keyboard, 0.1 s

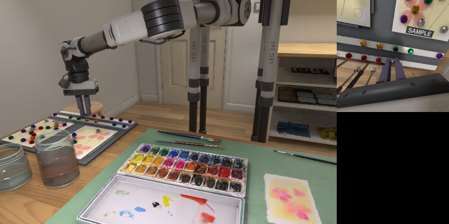R -316 325 826, 1 100 1, -100 1 0, 13. Base. Camera 350, -1 37 93, 100 3 0

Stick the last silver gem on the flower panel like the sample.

> x13
